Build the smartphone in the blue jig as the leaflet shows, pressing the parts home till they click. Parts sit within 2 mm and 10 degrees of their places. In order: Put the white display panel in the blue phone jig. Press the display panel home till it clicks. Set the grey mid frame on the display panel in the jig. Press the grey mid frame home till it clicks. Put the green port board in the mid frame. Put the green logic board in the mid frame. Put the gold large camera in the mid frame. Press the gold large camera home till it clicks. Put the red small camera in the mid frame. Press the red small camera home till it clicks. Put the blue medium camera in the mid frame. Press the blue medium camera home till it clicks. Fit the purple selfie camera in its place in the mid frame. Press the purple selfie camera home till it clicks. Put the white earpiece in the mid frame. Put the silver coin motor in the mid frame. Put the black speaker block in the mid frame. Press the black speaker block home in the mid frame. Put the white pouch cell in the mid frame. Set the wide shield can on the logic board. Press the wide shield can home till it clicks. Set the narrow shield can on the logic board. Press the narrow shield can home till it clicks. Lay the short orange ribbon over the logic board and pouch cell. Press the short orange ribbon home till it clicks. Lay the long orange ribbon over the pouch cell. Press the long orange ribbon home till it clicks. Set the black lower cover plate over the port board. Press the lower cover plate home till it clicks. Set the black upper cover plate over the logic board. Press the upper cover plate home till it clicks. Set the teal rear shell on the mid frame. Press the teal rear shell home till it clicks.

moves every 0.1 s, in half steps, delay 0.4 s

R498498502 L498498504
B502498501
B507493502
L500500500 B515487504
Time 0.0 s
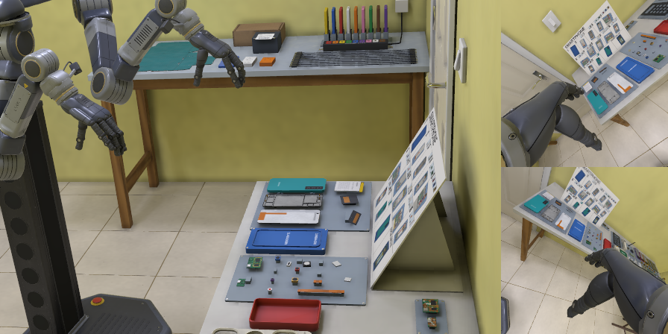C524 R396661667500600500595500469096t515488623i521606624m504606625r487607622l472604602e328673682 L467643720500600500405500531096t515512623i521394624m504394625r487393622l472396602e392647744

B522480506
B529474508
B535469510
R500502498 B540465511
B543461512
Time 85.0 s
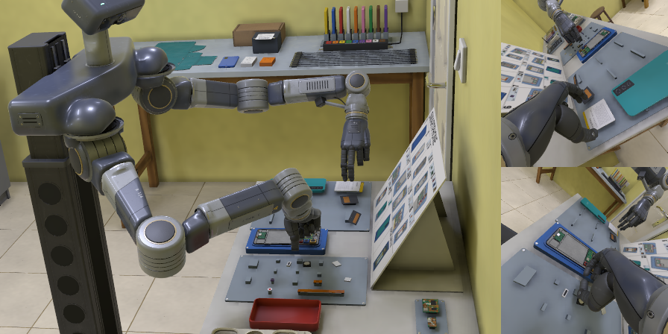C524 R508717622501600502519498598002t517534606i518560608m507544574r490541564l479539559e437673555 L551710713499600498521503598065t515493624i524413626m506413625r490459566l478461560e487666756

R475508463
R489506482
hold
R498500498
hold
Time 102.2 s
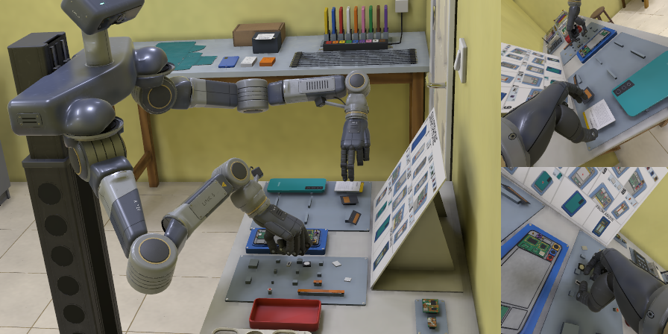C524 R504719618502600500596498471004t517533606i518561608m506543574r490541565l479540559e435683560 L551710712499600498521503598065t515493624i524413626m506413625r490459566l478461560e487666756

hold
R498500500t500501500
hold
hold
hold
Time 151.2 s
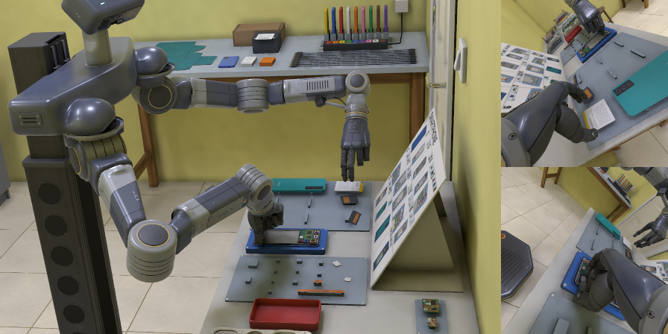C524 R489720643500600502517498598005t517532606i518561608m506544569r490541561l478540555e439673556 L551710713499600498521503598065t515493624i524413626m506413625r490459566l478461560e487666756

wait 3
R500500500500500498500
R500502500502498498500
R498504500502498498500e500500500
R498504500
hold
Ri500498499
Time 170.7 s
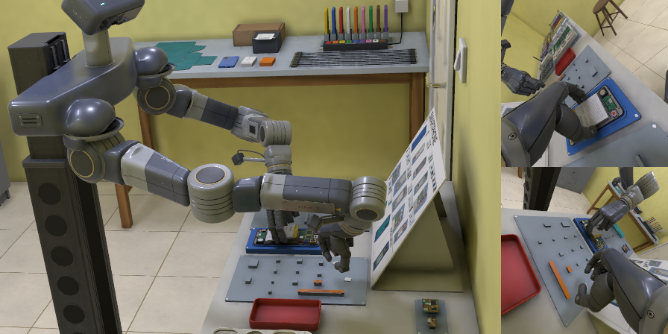C524 R528709591499600502461498592012t517527607i518566608m506543574r490541566l479539559e468655578 L502716646516599497516501599055t515488624i523418625m506418625r490457556l478459551e484683746

Lt500502500i500498500m500498500
R496498502 Lt500502500i500496500m500496500
L498504500t500503500i500495500m500496500
hold
L498504500i500494500m500499500
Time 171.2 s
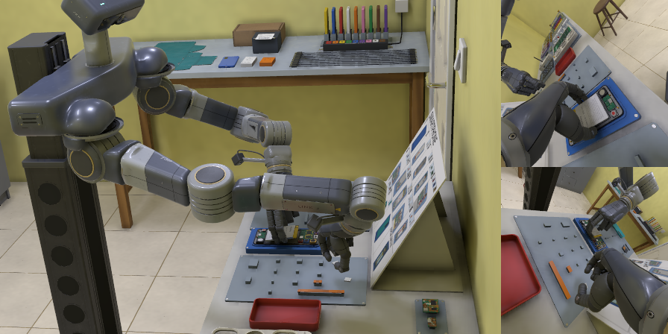C524 R528709591499600502461498592012t517527607i518566608m506543574r490541566l479539559e468655578 L502716646516599496516501599058t515490624i523417625m506417625r490457556l478459551e484684747

L498502500i501493500
L498492500i500498500r500501502l500501501
L498482502i500501500
L496486502r500501504l500501503
L498494500r500503504
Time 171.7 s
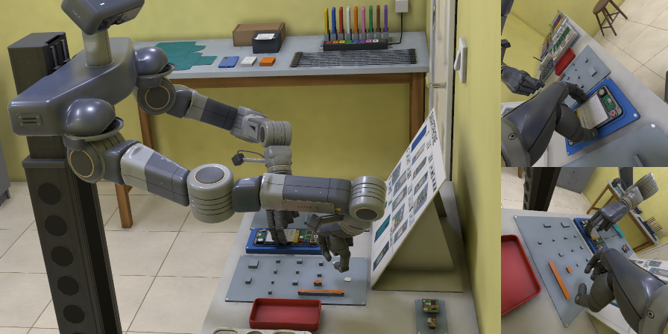C524 R528709591499600502461498592012t517527607i518566608m506543574r490541566l479539559e468655578 L502717646515599496516501599066t515493624i523412625m506413625r490457556l478459551e484684746

Li500501500r500501506l501501506e504492502
hold
Lr500499503l500500503
Lr500500502l500500502
L498498502r500500502
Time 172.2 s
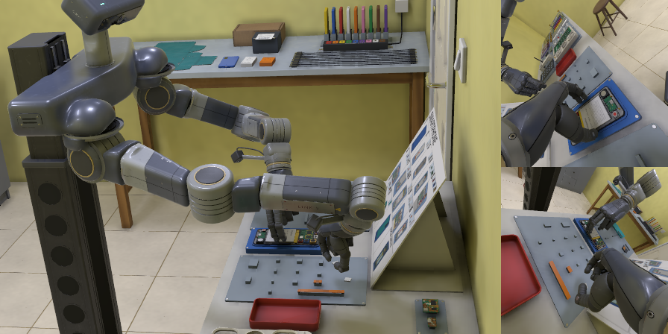C524 R528709591499600502461498592012t517527607i518566608m506543574r490541566l479539559e468655577 L502715646516599497516501599065t515493624i523413625m506413625r490460561l478460555e485682746

L498496502
L496496502r500500501
L486498504500500508500
L478500505501500518500
L474502507503500520500
L474502505503500518500
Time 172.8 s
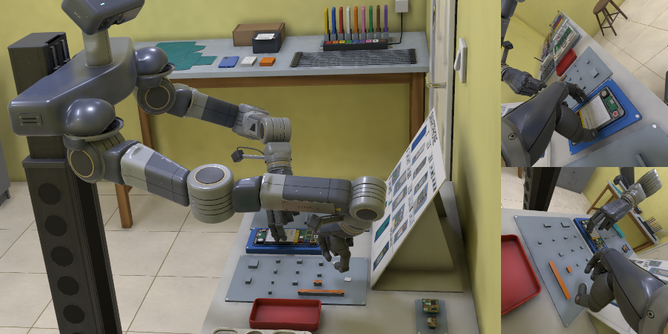C524 R528709591499600502461498592012t517527607i518566608m506543574r490541566l479539559e468655578 L502714646516599497516501599065t515493624i523413625m506413625r490460566l478461559e485681747

L482506503502500512500
L492508502
L498508502
L498506502
L498504500
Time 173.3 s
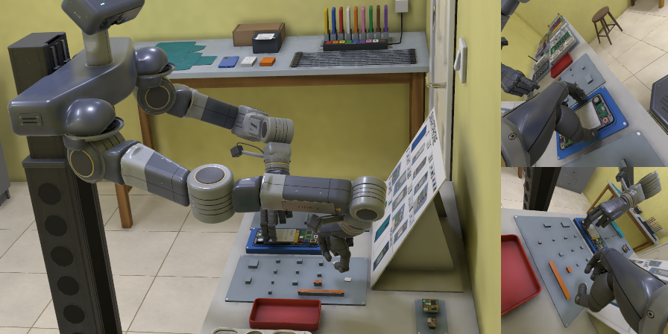C524 R528709591499600502461498592012t517527607i518566608m506543574r490541566l479539559e468655578 L496715648501600499516501599065t515493624i523413625m506413625r490460566l478461559e484683746

L498500496
L498498494
L498498496
hold
L498500500
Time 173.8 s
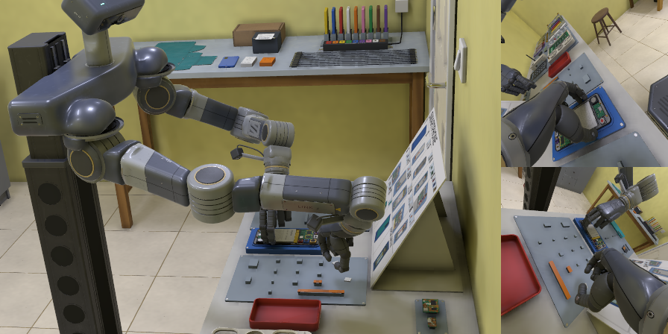C524 R528709591499600502461498592012t517527607i518566608m506543574r490541566l479539559e468655578 L495717647500600499516501599065t515493624i523413625m506413625r490460566l478461559e484684746

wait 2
L504498502
L508498504
L512498502
L514500500
L514500498
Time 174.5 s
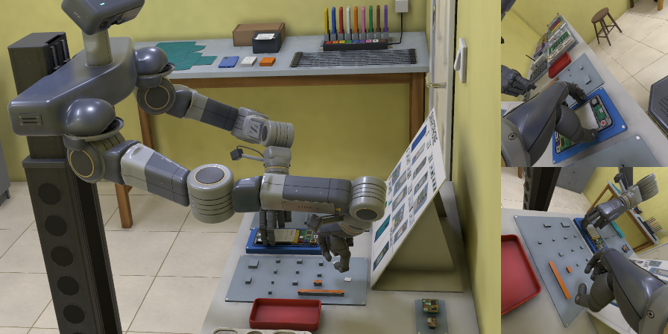C524 R528709591499600502461498592012t517527607i518566608m506543574r490541566l479539559e468655578 L496717647500600499516501599065t515494624i523413625m506413625r490460566l478461559e484684745

L512498498
L508498498
L502500496
L498500496
L496498496
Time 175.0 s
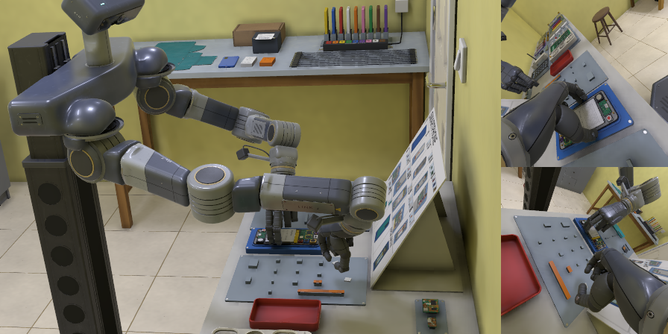C524 R528709591499600502461498592012t517527607i518566608m506543574r490541566l479539559e468655577 L500717646500600499516501599065t515494624i523413625m506413625r490460566l478461559e485683744

hold
L498500498
hold
hold
hold
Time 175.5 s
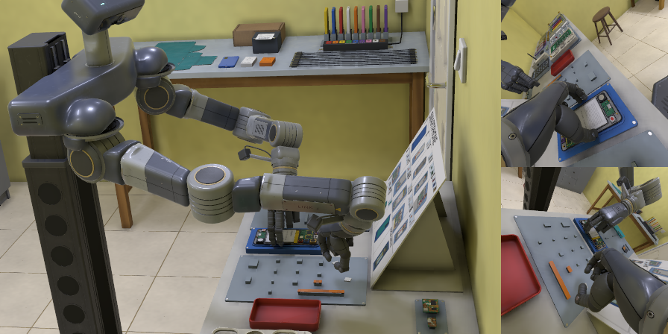C524 R528709591499600502461498592012t517527607i518566608m506543574r490541566l479539559e468655577 L500717645500600499516501599065t515494624i523413625m506413625r490460566l478461559e485683743

R500502514 L498492502500498500500t500499500
R501506532 L502486504502496500500
R504514558 L512478514504486500500e508480508
R509522578 L523472525506474500500e509472516
R511528588 L537472537510468500500
R509530584 L548478548512466502500
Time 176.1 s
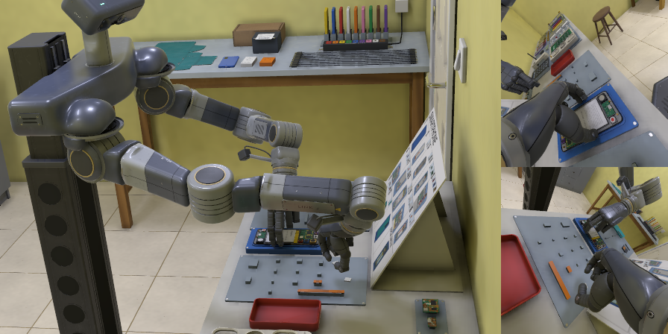C524 R529710593499600502461498592012t517527607i518566608m506543574r490541566l479539559e468656578 L500716645500600499515501599065t515493624i523413625m506413625r490460566l478461559e486682743

R506528560e513510528 L554486552512464502500
R503526536 L556494552510464502500
R499518516 L556498552510464502500
R498512504 L554500552512464504500
R496506500 L556500552512464504500
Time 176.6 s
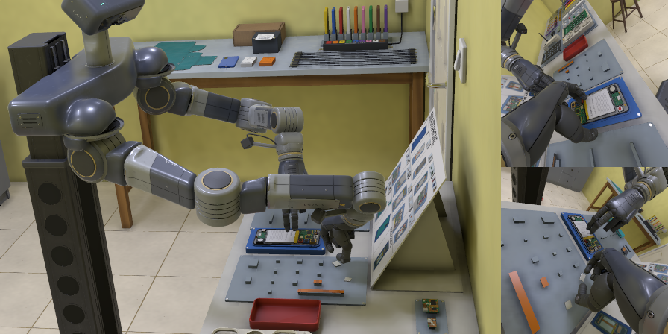C524 R531717614499600502461498592012t517527607i518566608m506543574r490541566l479539559e471661584 L510710655498600507489493599065t515493624i523413625m506413625r490460566l478461559e487675749

R496502500 L556498552510464504500e504478510
L554498554510464506500e506474508
L554500554510464506500
L556500552508464506500
L556498552508464508500
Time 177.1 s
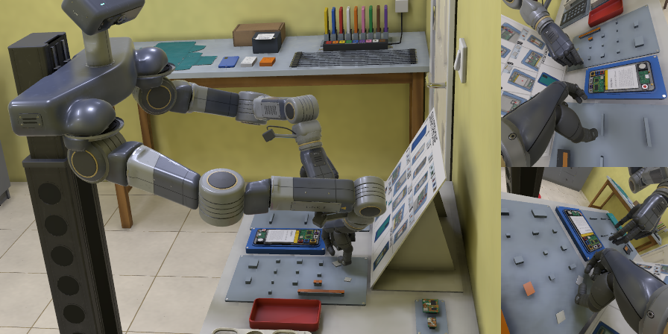C524 R532721617499600502461498592012t517527607i518566608m506543574r490541566l479539559e472662586 L526709669490598515456482588065t515493624i523413625m506413625r490460566l478461559e487671753

L556498554508464508500
L556500554508464508500
L552500550508464508500
L547498544506466508500
L533498533504472506500e512478486
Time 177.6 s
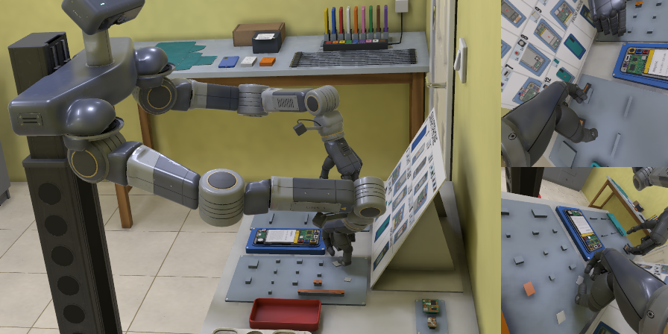C524 R532721617499600502461498592012t517527607i518566608m506543574r490541566l479539559e472662586 L541709684476596517431471566065t515493624i523413625m506413625r490460566l478461559e489667753

L519500519502480504500e510482488
L508498508502490502500e504496490
Le504498492
hold
hold
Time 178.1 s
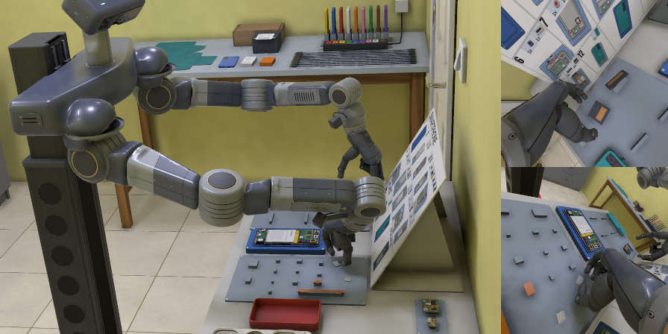C524 R532721617499600502461498592012t517527607i518566608m506543574r490541566l479539559e472662586 L553710696464592513417462541065t515493624i523413625m506413625r490460566l478461559e491662750

R498508500
R498516498
R496516500
R496510500
R496504500
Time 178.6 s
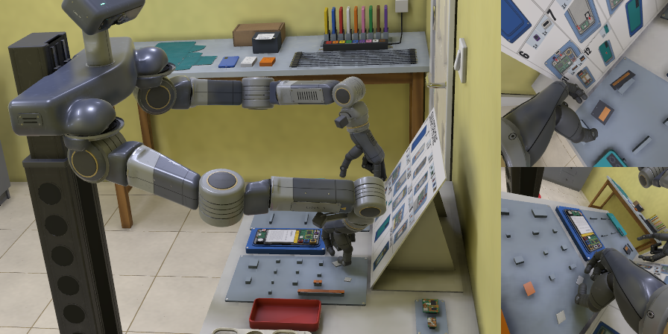C524 R532721617499600502461498592012t517527607i518566608m506543574r490541566l479539559e472662586 L554709696463592513416461538065t515493624i523413625m506413625r490460566l478461559e491662750

hold
Rt500504500i500495500
Rt500505500
Ri500494500
Rt500503500i501494500
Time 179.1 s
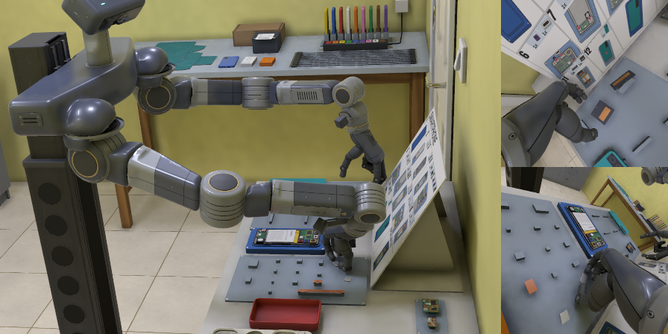C524 R532725617499600502461498592012t517527607i518566608m506543574r490541566l479539559e472663587 L554709696463592513416461538065t515493624i523413625m506413625r490460566l478461559e491662750

Rt500499499i500498499
Rt501500498i501497497m500500498r500500498l500500498
Rt501502498i501496497m500500497r500500497
Rt500504499i500497499m500500497l500500497
Rt500503499m500500497r500500497
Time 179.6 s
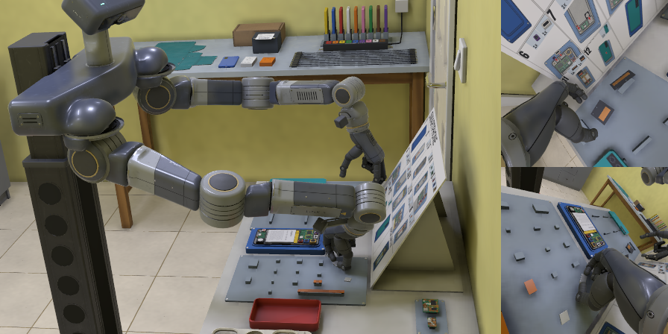C524 R532725617499600502461498592007t517530607i518561609m506543574r490541566l479539559e472663587 L554709696463592513416461539065t515493624i523413625m506413625r490460566l478461559e491662750

Rm500500497l500500498
Ri501496498r500501498
R498500500
Lt500502500i499497501m500505499
Lt500508501i497491501m499522490
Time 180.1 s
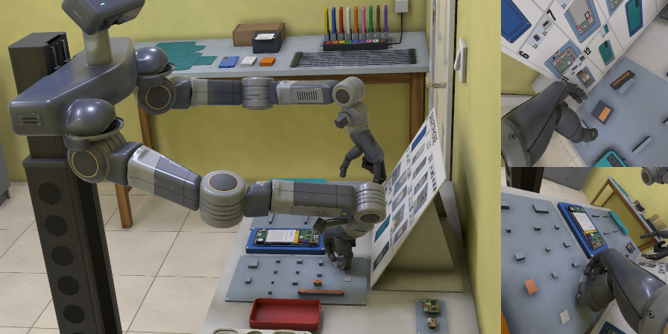C524 R532725617499600502461498592007t518531607i518561609m506543570r490540562l479540556e472663587 L554709696463592513416461539065t515493624i523413625m506413625r490460566l478461559e491662750

Lt500514500i494485500m499536472
Lt500516499i493486498m500535460
Lt500511498m501520462
hold
hold
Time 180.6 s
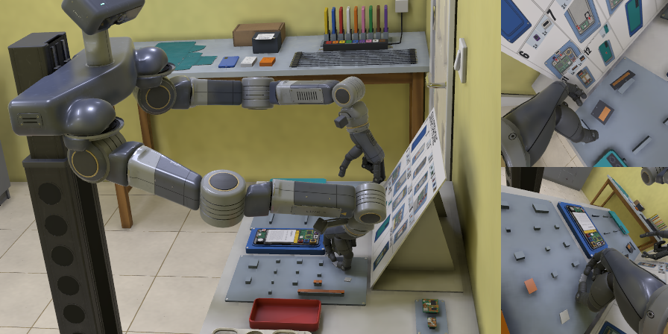C524 R532725617499600502461498592007t518531607i518561609m506543569r490541561l479540555e472663588 L554709696463592513416461539066t515501625i520403626m505437613r490460566l478461559e491662750

Lm500500497
R496498500 Lt500496501i500504501
R496494500 Lt500489501i500511501
R496486500 Lt500486501i500512501
R496474502 Lt500488498i500513495
